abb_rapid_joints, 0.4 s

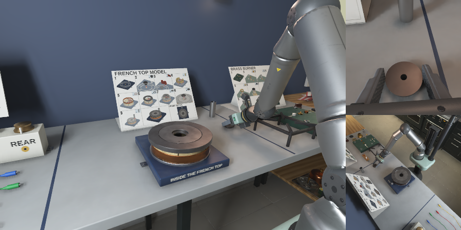R joints 27 36 -5 116 128 35 30, 614 -238 883, 82 0 -58, 0 -100 0, 55. Torso joints 474. Base. Camera -40 387 1236, 85 -40 -34, -43 -90 1
MoveAbsJ [26.9,35.8,-5.1,115.8,128.3,34.7,29.7], vmax, fine, tool0;
g_MoveTo 55.4;
Set_torso [473.6];
Set_base [0.0,0.0,0.0];

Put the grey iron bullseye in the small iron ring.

MoveAbsJ [27.8,27.4,-1.8,121.3,115.2,35.4,35.4], vmax, fine, tool0;
g_MoveTo 42.3;
Set_base [0.1,-0.2,0.0];
